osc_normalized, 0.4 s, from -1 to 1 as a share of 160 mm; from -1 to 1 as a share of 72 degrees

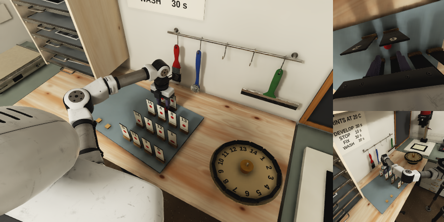R 807 25 81, 0 0 -100, -32 -95 0, 44. Base. Camera 119 -261 844, 63 25 -74, 31 -95 -5

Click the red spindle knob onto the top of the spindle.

[0.079, -0.034, -0.262, 0.000, 0.000, 0.000, 0.21, 0.000, 0.000, 0.000]
